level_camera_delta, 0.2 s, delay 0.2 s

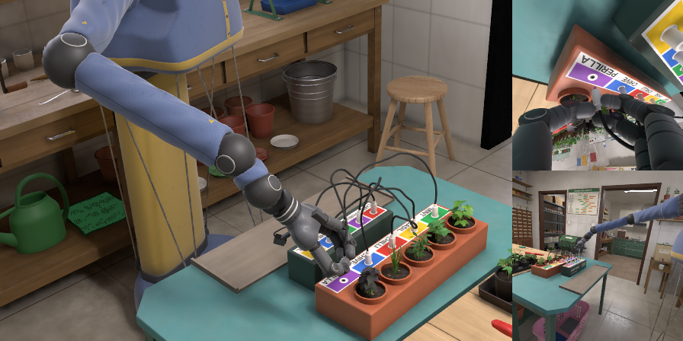R 136 969 1355, 67 74 4, 18 -21 96, 0, tips 0 -14 159, 15 13 161, -15 3 157. Base. Camera 1878, -3 47 88, 100 7 0

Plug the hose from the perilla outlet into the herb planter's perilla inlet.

R499510499501500503500t500508495i500490495m500499500 B500500500
